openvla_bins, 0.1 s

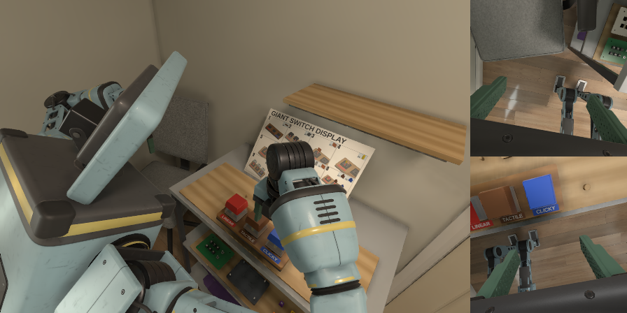R 94 173 536, -4 80 60, 74 43 -52, 83. L -386 -52 929, -5 80 60, 74 43 -52, 110. Base. Camera 658, 5 -80 -60

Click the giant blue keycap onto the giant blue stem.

126 128 127 128 128 128 254 128 128 128 128 128 128 255 128 128 128
